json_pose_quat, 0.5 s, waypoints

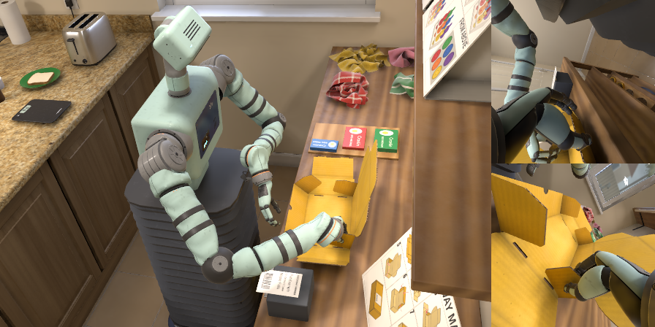R 497 -128 46, 26 10 -96, 1 99 11, 0, tips 11 35 103, 18 43 105, 3 45 105. L 292 -78 56, 51 -5 -86, -8 99 -10, 48, tips 13 -9 104, 18 -69 105, 4 -70 105. Base. Camera 590 -1094 1162, -27 72 -64, 96 26 -11
{"right": {"position": [0.497, -0.128, 0.046], "rotation": [0.132, 0.013, 0.990, 0.054], "gripper": 0.000, "thumb": [0.011, 0.035, 0.103], "index": [0.018, 0.043, 0.105], "middle": [0.003, 0.045, 0.105]}, "left": {"position": [0.292, -0.078, 0.056], "rotation": [0.261, -0.051, 0.963, -0.041], "gripper": 0.048, "thumb": [0.013, -0.009, 0.104], "index": [0.018, -0.069, 0.105], "middle": [0.004, -0.070, 0.105]}, "base": [0.000, 0.000, 0.000]}

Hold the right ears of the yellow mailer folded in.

{"right": {"position": [0.497, -0.128, 0.043], "rotation": [0.129, 0.013, 0.990, 0.053], "thumb": [0.023, 0.060, 0.090], "index": [0.016, 0.024, 0.094], "middle": [0.004, 0.036, 0.100]}, "left": {"position": [0.331, -0.073, 0.050], "rotation": [0.259, -0.049, 0.964, -0.039], "index": [0.018, -0.070, 0.105]}}
